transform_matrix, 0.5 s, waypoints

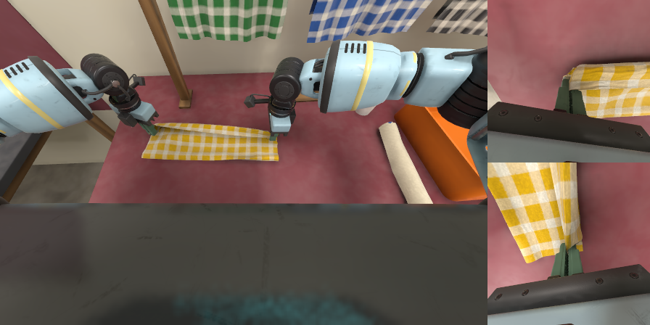R 511 -98 825, 0 0 -100, 100 2 0, 3. L 533 319 823, 0 0 -100, -34 -94 0, 2. Base. Head 0 63. Camera 183 0 1275, 45 0 -89, 0 -100 0
right matrix: -0.015 1.000 -0.005 0.511 1.000 0.015 0.003 -0.098 0.003 -0.005 -1.000 0.825; gripper: 0.003
left matrix: 0.942 -0.336 0.001 0.533 -0.335 -0.942 -0.002 0.319 0.002 0.001 -1.000 0.823; gripper: 0.002
base: 0.000 0.000 0.000
head: 0.001 1.101

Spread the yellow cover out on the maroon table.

right matrix: -0.025 1.000 -0.005 0.510 1.000 0.025 0.000 -0.099 0.000 -0.005 -1.000 0.826
left matrix: 0.943 -0.332 0.002 0.531 -0.332 -0.943 -0.001 0.320 0.003 0.001 -1.000 0.825; gripper: 0.003
